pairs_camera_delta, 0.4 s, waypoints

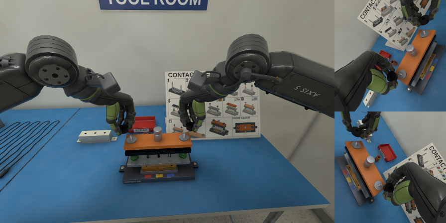R 68 39 414, 1 87 50, -58 -40 71, 20, tips 15 29 124, 21 64 126, 4 65 125, -13 57 122, -28 60 109. L -125 45 404, 0 87 50, -47 44 -77, 21, tips 15 -27 124, 22 -63 126, 4 -63 125, -13 -56 122, -28 -59 109. Base. Camera 425, 0 -86 -51

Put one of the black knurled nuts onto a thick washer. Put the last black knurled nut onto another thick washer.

R: position x=-19 y=+7 z=+0 rotation rx=+0.4 ry=+0.2 rz=-0.3 grip=-14 thumb thumb_x=+2 thumb_y=+19 thumb_z=-6 index index_x=-1 index_y=-13 index_z=-4 middle middle_x=+0 middle_y=-8 middle_z=-3 ring ring_x=+0 ring_y=+0 ring_z=+0 little little_x=+0 little_y=+0 little_z=+0 | L: position x=+20 y=+6 z=+1 rotation rx=+0.0 ry=-0.1 rz=-0.1 grip=-15 thumb thumb_x=+2 thumb_y=-20 thumb_z=-6 index index_x=-1 index_y=+14 index_z=-5 middle middle_x=+0 middle_y=+5 middle_z=-2 ring ring_x=+0 ring_y=+0 ring_z=+0 little little_x=+0 little_y=-1 little_z=+0 | base forward=+0 left=+0 turn_left=+0.0
